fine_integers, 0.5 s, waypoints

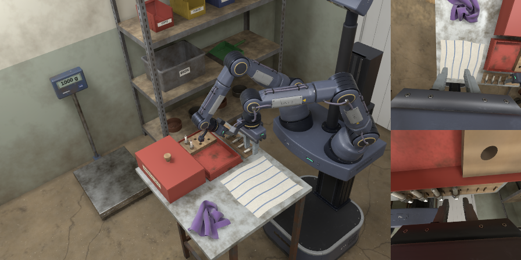R 343 -329 51, -71 0 -71, 1 -100 0, 30. L 514 38 309, 0 0 -100, 0 -100 0, 36. Base. Camera 1198 813 1301, -38 -66 -65, -82 57 -9
34328,-32943,5127,29013,121,-12023,3010,51364,3759,30905,-31387,3,68,3570,0,0,0

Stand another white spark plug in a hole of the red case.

34331,-32947,2434,29020,120,-12016,3010,51380,3762,30896,-31384,0,75,3570,16,13,2
